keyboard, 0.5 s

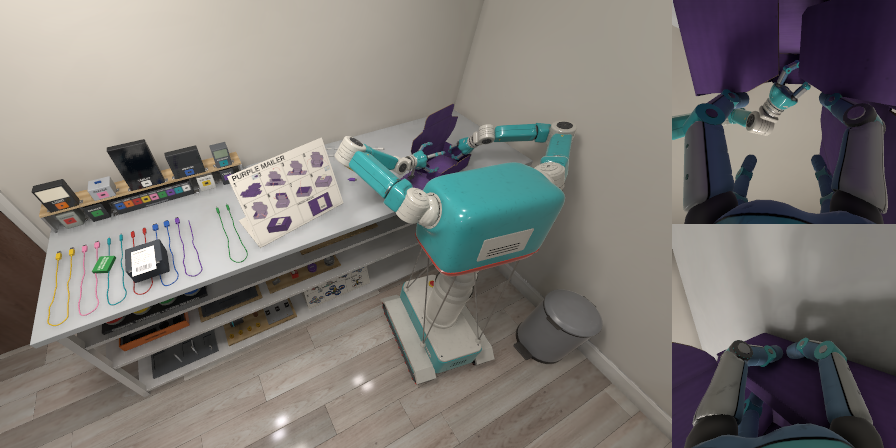R 599 939 1382, -38 79 48, -20 43 -88, 10, tips 0 -11 119, 13 0 119, 0 12 118, -12 0 120. L 450 858 1235, 87 13 48, -42 72 56, 101, tips 0 56 124, 55 0 122, 0 -58 123, -58 0 124. Base. Camera 973, 0 73 69, 100 0 0

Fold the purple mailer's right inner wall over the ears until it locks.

R> f15 s1 x10
